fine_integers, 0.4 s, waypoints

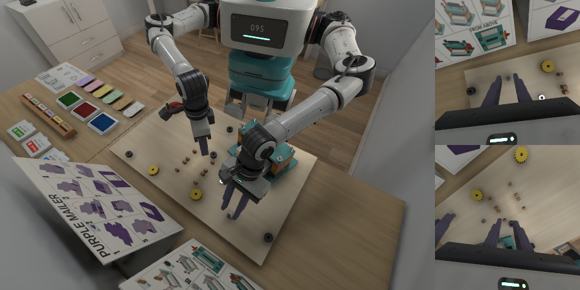R 550 -34 126, 0 0 -100, -79 -61 0, 34. L 696 128 74, 36 -11 -93, -29 -96 0, 34. Base. Camera 877 203 681, -52 -29 -81, -42 91 -5
54972,-3365,12605,28185,-13825,-33,3362,69631,12817,7402,29953,-4462,5836,3369,0,0,0

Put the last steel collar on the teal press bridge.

54973,-3362,12597,28185,-13827,-37,3362,69615,12798,3715,29910,-4487,5802,3369,-10,-5,-5
